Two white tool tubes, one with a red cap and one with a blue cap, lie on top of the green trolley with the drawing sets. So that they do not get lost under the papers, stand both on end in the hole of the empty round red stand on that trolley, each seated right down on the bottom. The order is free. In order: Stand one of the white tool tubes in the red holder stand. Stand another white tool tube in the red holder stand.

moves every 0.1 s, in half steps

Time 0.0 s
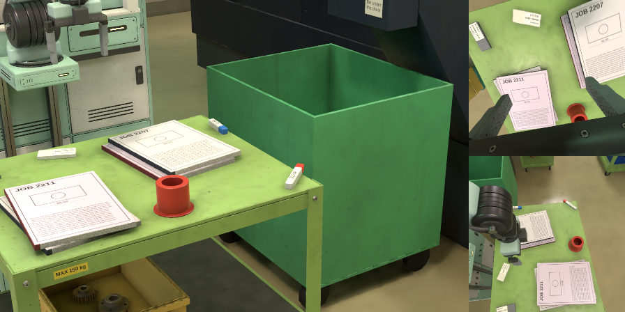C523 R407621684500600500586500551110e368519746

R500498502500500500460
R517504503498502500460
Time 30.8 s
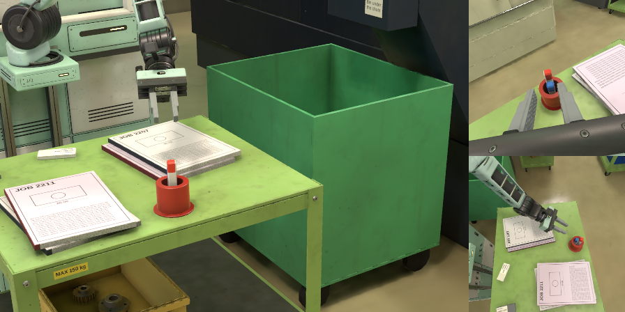C523 R458647652513550415401500485032e425543734

hold
hold
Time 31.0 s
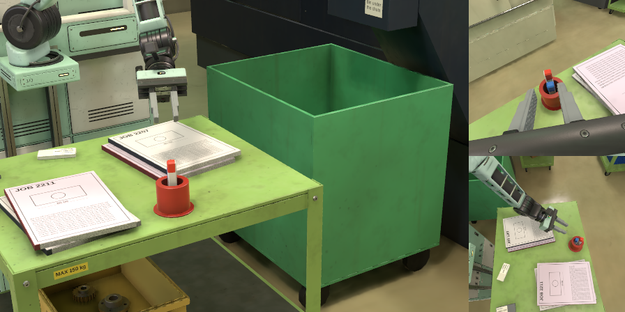C523 R458647652513550415401500485032e425543734

hold
hold
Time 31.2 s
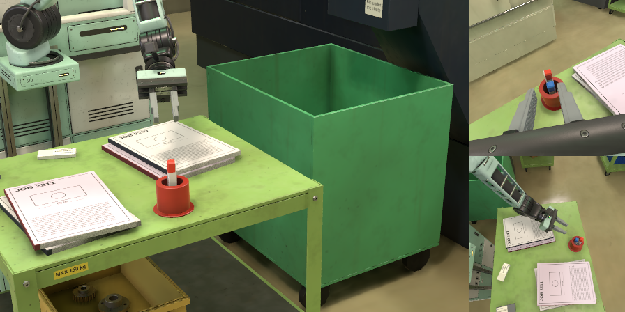C523 R458647652513550415401500485032e425543734

hold
hold
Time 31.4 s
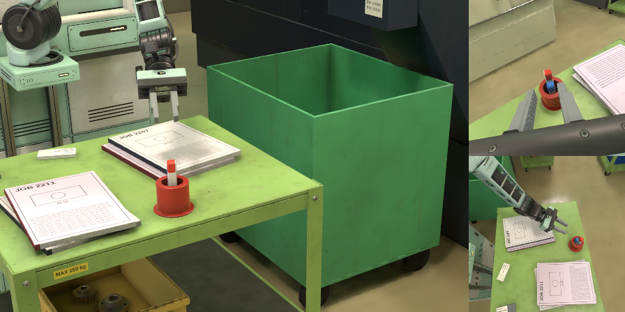C523 R458647652513550415401500485032e425543734

hold
hold
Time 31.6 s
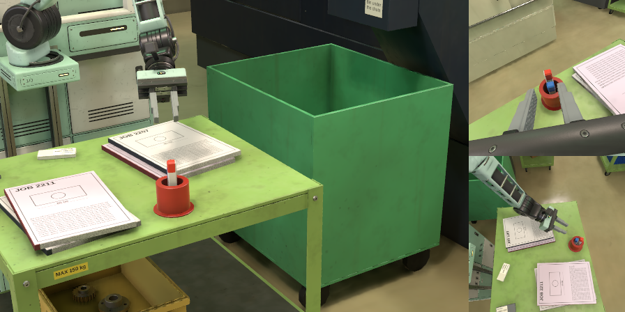C523 R458647652513550415401500485032e425543734

hold
hold
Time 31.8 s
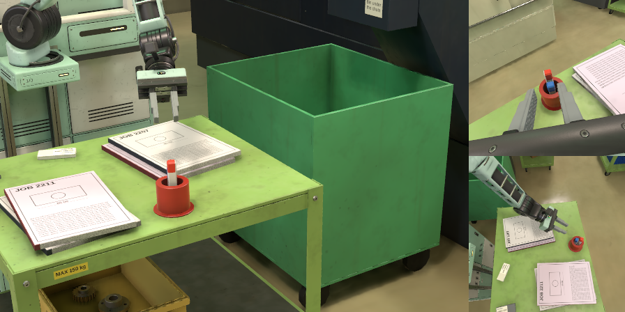C523 R458647652513550415401500485032e425543734

hold
hold
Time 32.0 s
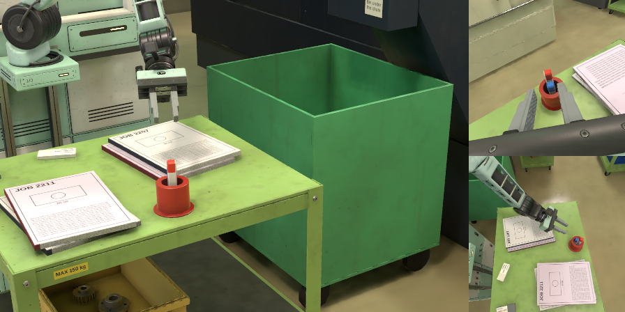C523 R458647652513550415401500485032e425543734

done
